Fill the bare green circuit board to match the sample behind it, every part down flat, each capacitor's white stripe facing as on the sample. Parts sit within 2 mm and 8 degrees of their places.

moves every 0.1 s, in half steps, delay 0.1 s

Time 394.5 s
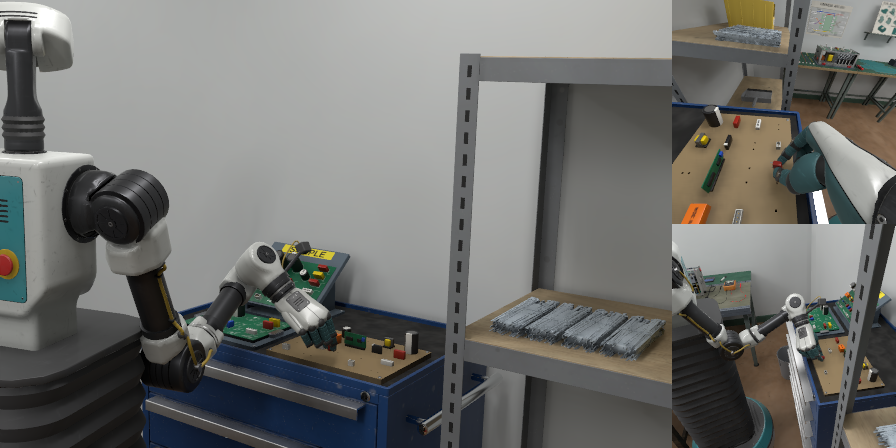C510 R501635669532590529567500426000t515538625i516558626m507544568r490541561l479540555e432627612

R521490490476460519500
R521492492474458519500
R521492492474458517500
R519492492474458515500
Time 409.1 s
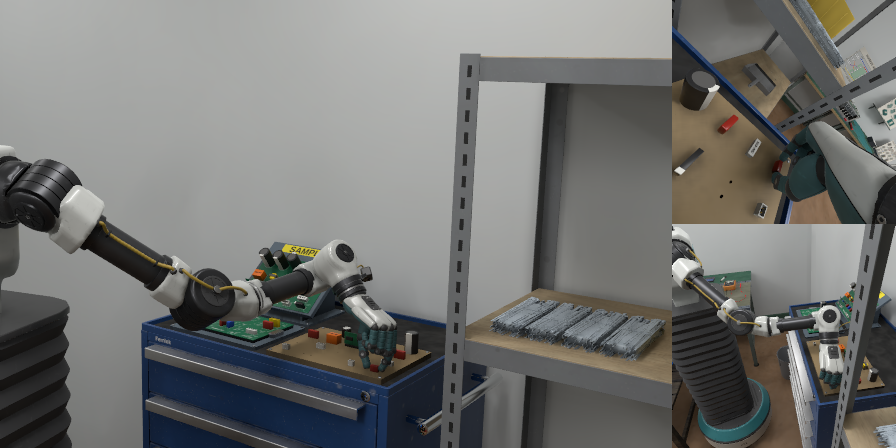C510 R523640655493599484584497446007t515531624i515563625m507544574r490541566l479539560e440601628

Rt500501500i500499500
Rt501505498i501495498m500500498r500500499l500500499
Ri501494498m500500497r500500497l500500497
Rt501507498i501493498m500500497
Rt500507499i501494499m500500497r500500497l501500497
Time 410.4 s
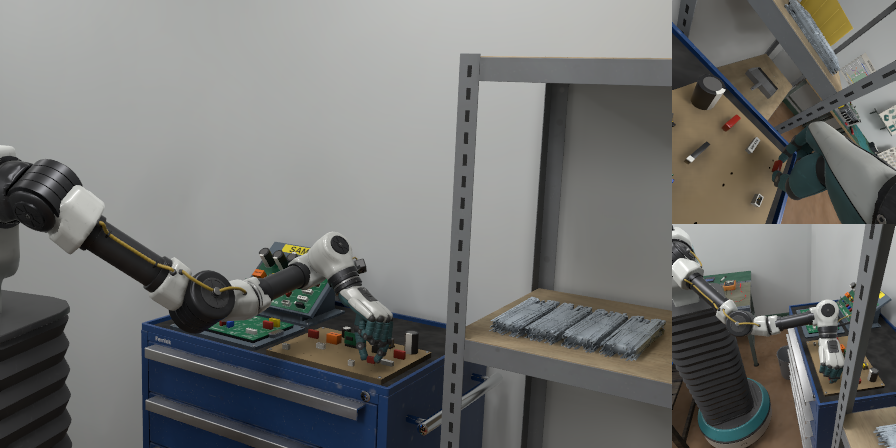C510 R518635659495599484589497455005t515533624i516562626m507544565r490542559l479541553e439603625

R437484547500466500500
R431488552500462500500
R428490556500460500500
R426492559500458500500
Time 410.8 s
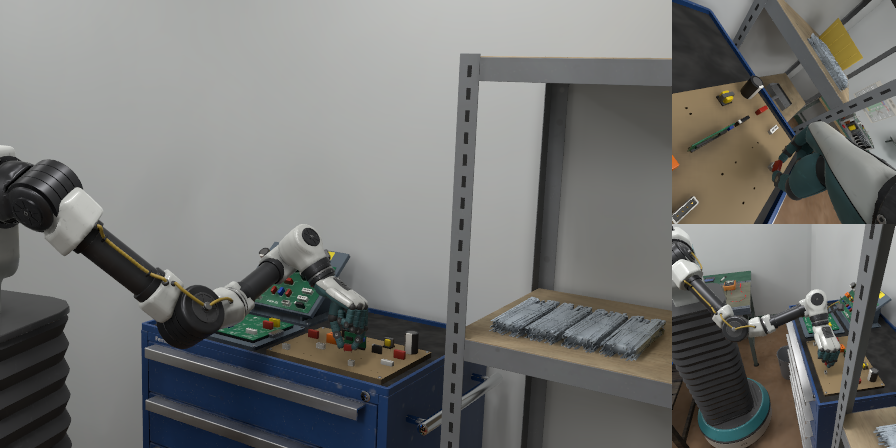C510 R504633671500598483598497481005t515533624i516562626m507544565r490542559l479541553e434610622

R424492561500458500500
R424494559500458500500
R424496559500458500500
R426496559500458500500
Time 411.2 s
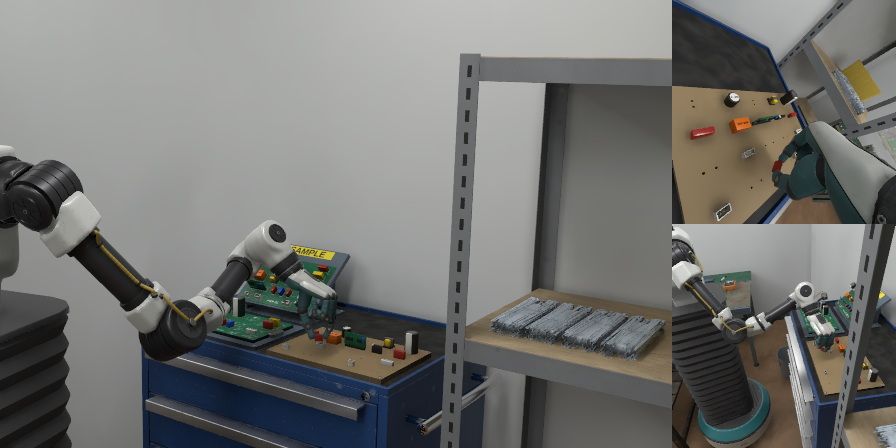C510 R489632683506598483599496512005t515533624i516562626m507544565r490542559l479541553e425617624

R426496559500458502500
R424496559502458502500
R424498559502458500500
R426500559500458500500
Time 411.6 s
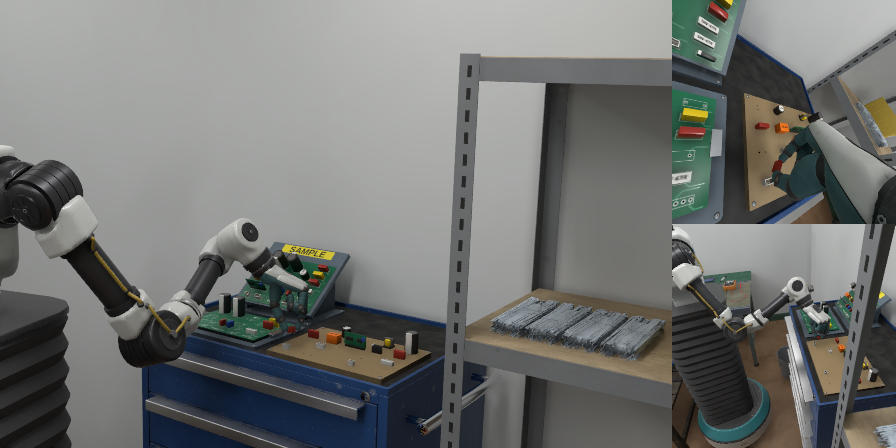C510 R474632696510598486591496542005t515533624i516562626m507544565r490542559l479541553e414622630

R426500557500460500500
R426498559502460500500
R428500556500460500500
R430502554500460500500
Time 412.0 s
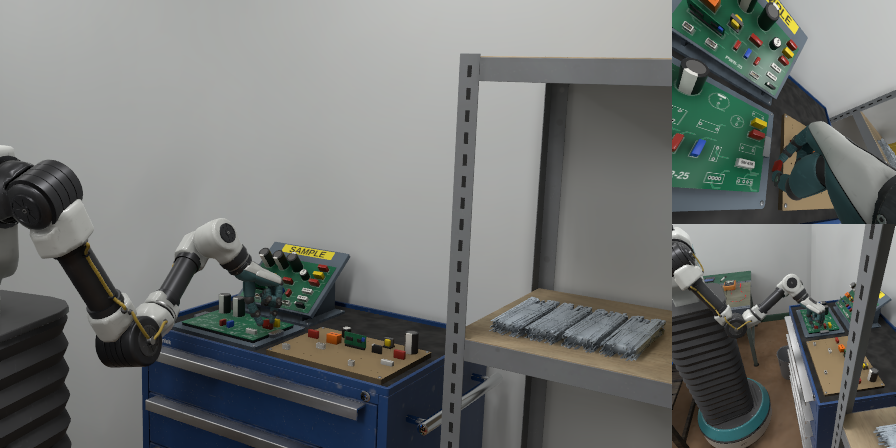C510 R461633707514598489577496563005t515533624i516562626m507544565r490542559l479541553e402625636

R439504547500466500500
R446506540502470502500
R457508531502476502500
R468508522500482500500
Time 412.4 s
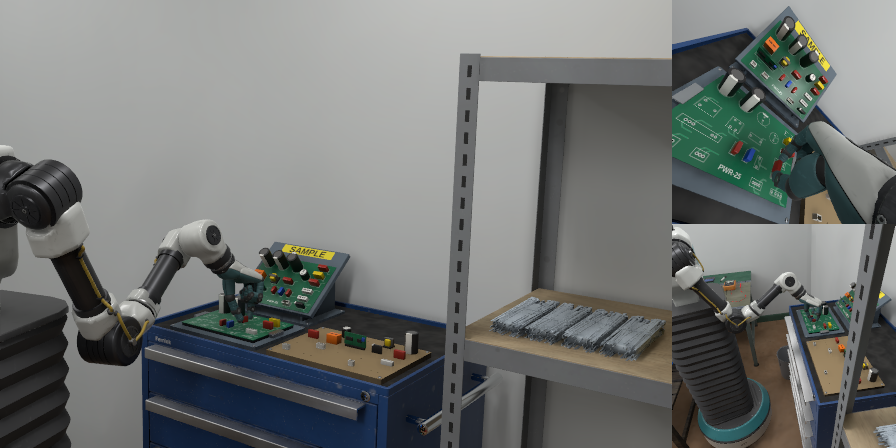C510 R449635717516598493560496580005t515533624i516562626m507544565r490542559l479541553e393626640

R479508514500490500500
R489506507502494500500
R494504503
R496502498
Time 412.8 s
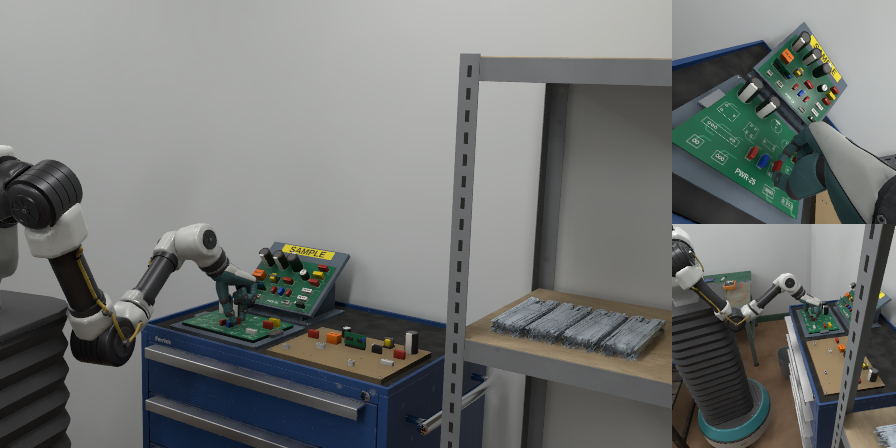C510 R447637718516598494557496582005t515533624i516562626m507544565r490542559l479541553e391626640

hold
hold
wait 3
R500496496500502500500
R502498496502504500500
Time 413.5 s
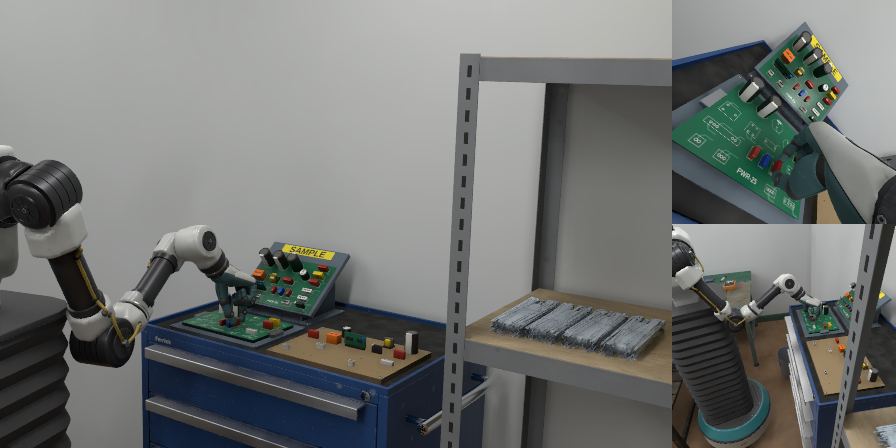C510 R448637718516599494558496582005t515533624i516562626m507544565r490542559l479541553e391626640

R502500496
R498502498502502500500
R498502498
R496502498
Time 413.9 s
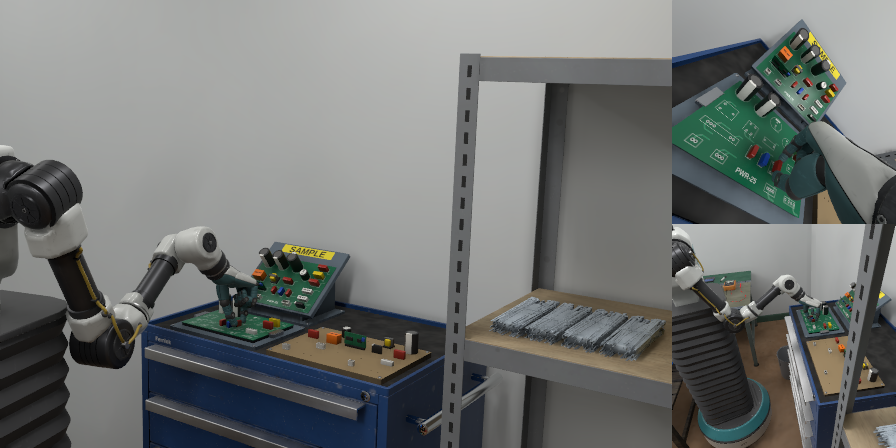C510 R448638717516599495559495581005t515533624i516562626m507544565r490542559l479541553e391627639

hold
hold
R498496500
hold
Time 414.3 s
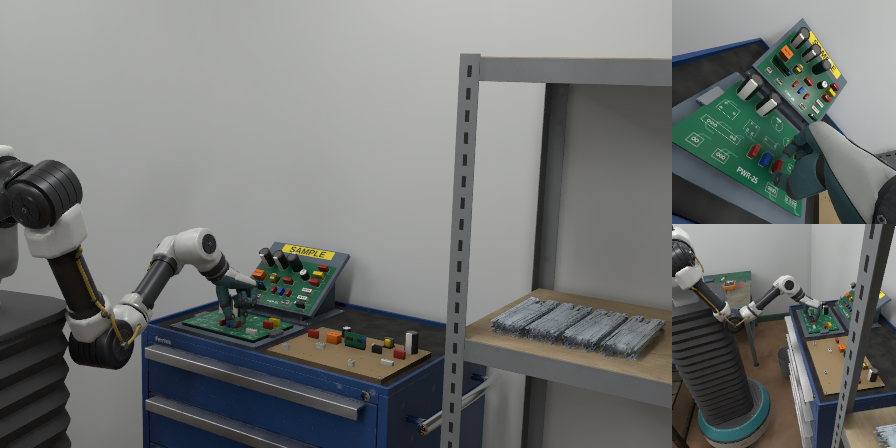C510 R448638718516599495559495581005t515533624i516562626m507544565r490542559l479541553e391627639

hold
hold
R498500498
R498504498t502506499r499501499l500500499
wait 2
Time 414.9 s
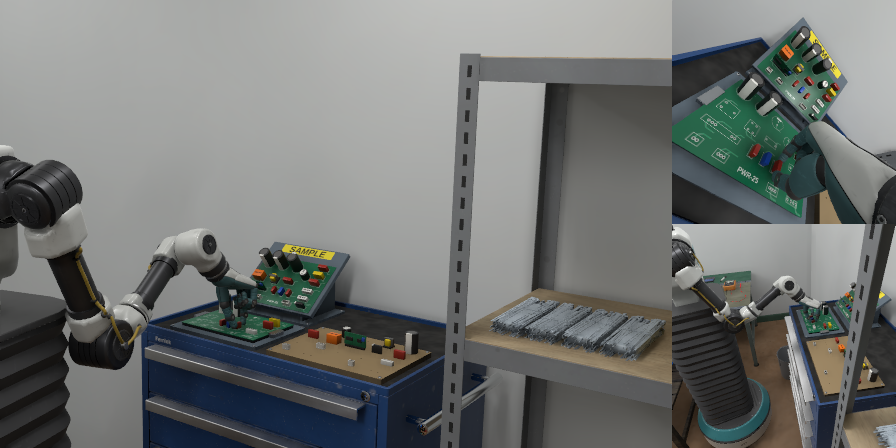C510 R448639717516599495559495581005t516533624i516562626m507544565r490542558l478541553e391627639

hold
hold
hold
R498498500
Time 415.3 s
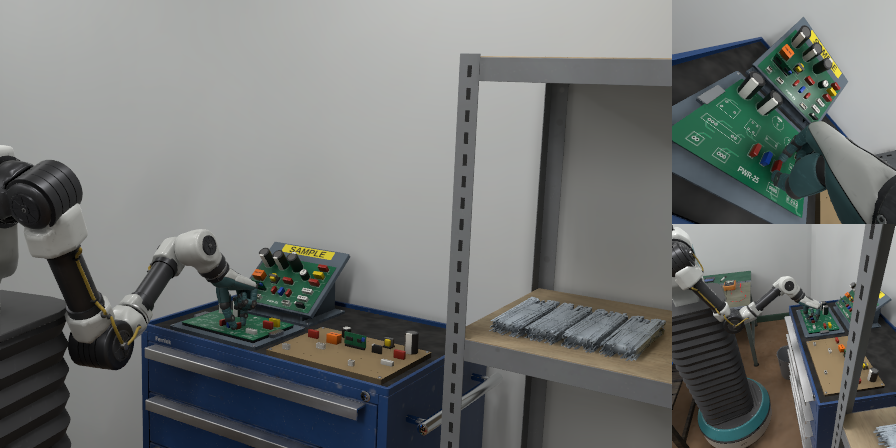C510 R448639717516599495559495581005t516533624i516562626m507544565r490542558l478541553e391627639

hold
R498498500
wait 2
Rt500503499i500497499
Rt500501500i500499500
R498496500t500498500i500502500
Rt500496500i500504500
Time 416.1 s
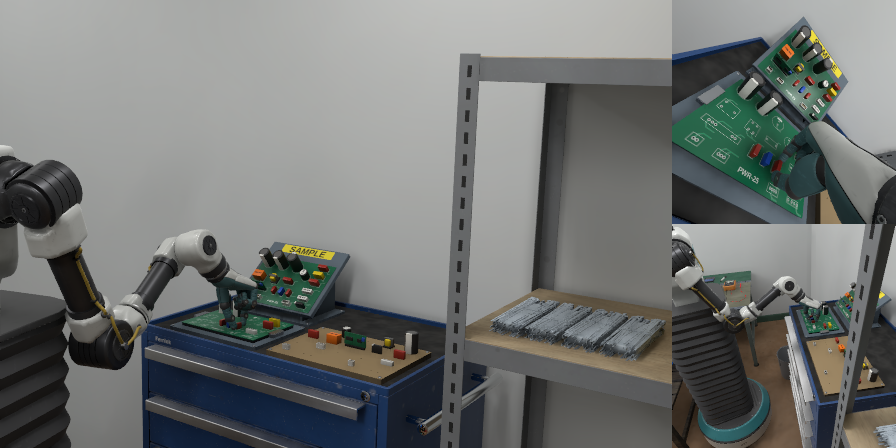C510 R448639718516599495559495581006t516532625i515562626m507544565r490542558l478541553e391627639

R498490498t500496500i500504500
R502482498t500497500
R509472495m500499503r500500502l500499503
R521468490502500502500t499499500m500498504l500499504
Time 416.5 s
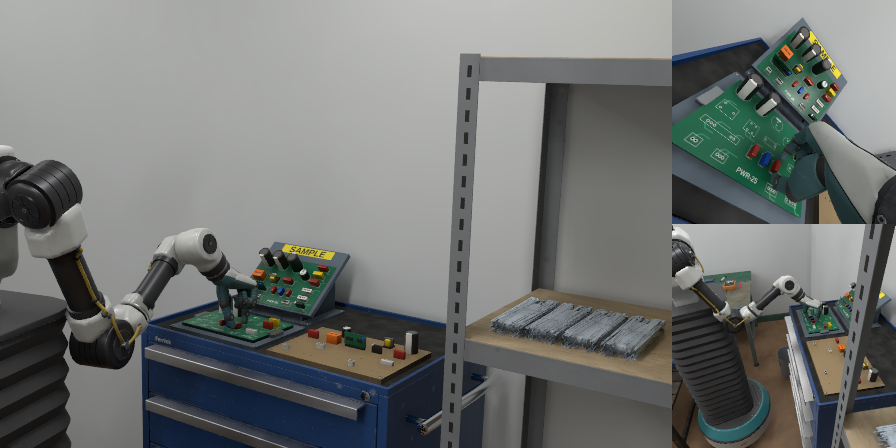C510 R449637718516599495559495581012t516528625i516567626m507544565r490542558l478541553e392626639

R538466484505500506500m500498504r501497504l500499502
R556468476505502507500m500499504r500498504l501500502
R573472470505504507500r500501503
R583478466507504509500r500501503
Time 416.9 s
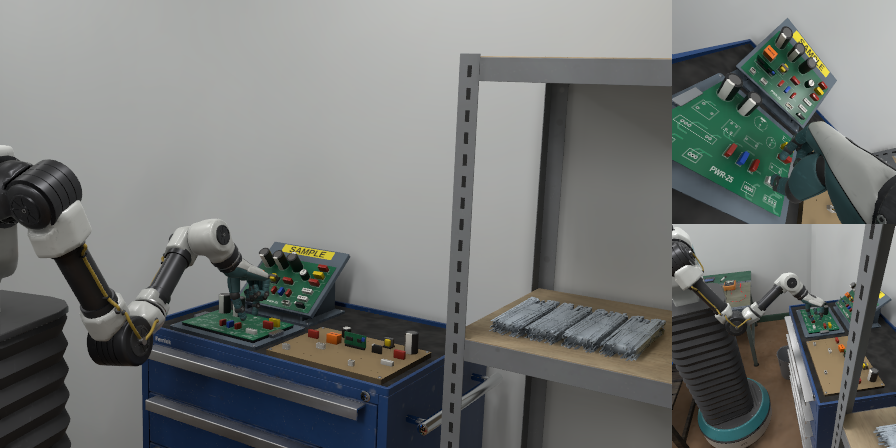C510 R458631714512599497560495580012t515527625i516567626m507542571r490540563l478540556e408624634

R588484464507502511500m500501502r500500502l500500502
R590490462507502511500r500499502
R592492461509504511500
R590496462509504511500m499501501l500500501
